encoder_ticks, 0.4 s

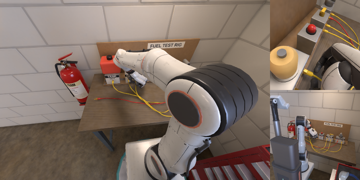R joints -19 1 111 -54 81 106, 562 62 897, 27 19 -94, -3 -98 -20, 6, tips 23 46 155, 25 86 158, 9 61 99, -14 57 86, -31 56 78. Torso joints 341. Base. Camera 20 146 1408, 68 -9 -73, -14 -99 0
1829,2058,3313,1433,2967,3258,6,23,46,155,25,86,158,9,61,99,-14,57,86,-31,56,78,341,0,0,2048

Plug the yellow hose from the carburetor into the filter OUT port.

1826,2052,3324,1430,2961,3267,3,24,48,155,25,85,157,9,62,104,-14,57,93,-31,56,83,341,0,0,2048
